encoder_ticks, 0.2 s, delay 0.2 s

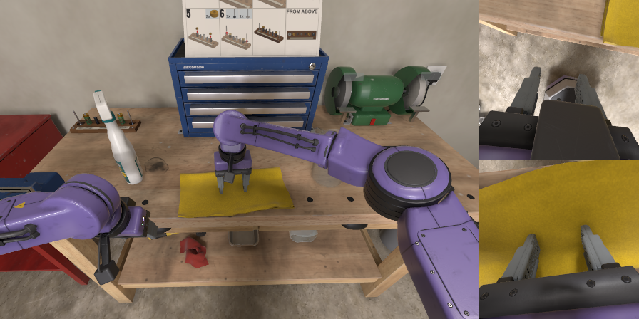R joints 104 4 72 64 -40 -97 78, 565 19 907, 0 1 -100, -12 99 1, 60. L joints 140 72 49 142 -68 -90 96, 399 228 943, 34 1 -94, 2 -100 0, 52. Torso joints 681. Base. Head 0 42. Camera 134 0 1404, 74 0 -67, 0 -100 0
3228,2099,2865,2774,1591,942,2940,60,3640,2862,2604,3666,1275,1021,3139,52,681,0,0,2048,2048,2526

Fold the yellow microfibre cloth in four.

3226,2100,2862,2776,1586,948,2938,60,3640,2862,2604,3666,1276,1021,3139,52,681,0,0,2048,2048,2528
